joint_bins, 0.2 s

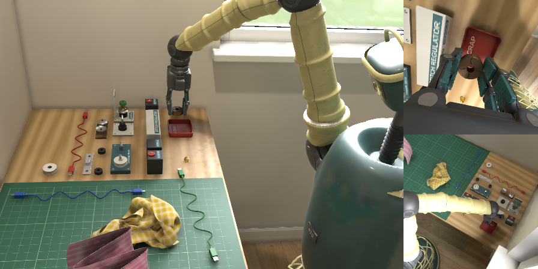R joints 161 1 -45 117 17 -50 40, 503 -566 107, 1 0 -100, -100 7 -1, 40. Torso joints 404. Base. Camera 728 769 877, -20 -81 -54, -98 19 7

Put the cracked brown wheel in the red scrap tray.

128 132 125 134 127 136 124 72 128 128 128 128
